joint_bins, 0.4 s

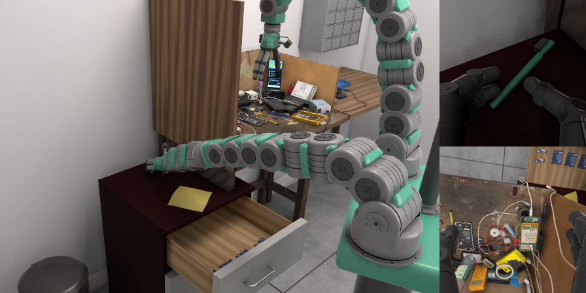R joints 18 5 -4 20 7 28 -94, 537 -330 1086, 0 0 -100, 22 98 0, 126, tips 0 -75 146, 12 74 147, -12 74 147. L joints -20 35 -1 3 63 4 5, 959 -207 641, 69 -49 -53, -67 -71 -22, 28, tips 0 22 145, 12 -23 146, -12 -23 146. Camera 116 1184 1537, 33 -83 -44, -92 -39 4

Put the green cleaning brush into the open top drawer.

128 128 128 128 128 128 128 255 128 128 128 128 128 128 128 128 128 118 122 133 135 114 128 124 35 128 124 128 128 132 129 128 132 129
